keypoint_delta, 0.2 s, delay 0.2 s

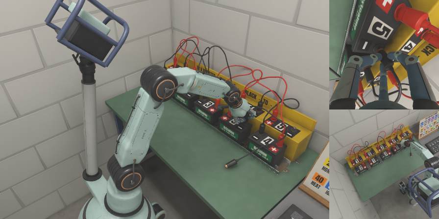R 351 799 960, 46 83 32, 64 -56 52, 18, tips 0 -14 144, 16 8 145, -18 8 145. Base. Camera 949, -3 61 80, 100 5 0

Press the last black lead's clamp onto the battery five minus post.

R500511500510491508490508492t500509496i472492483m530493482 B500500500
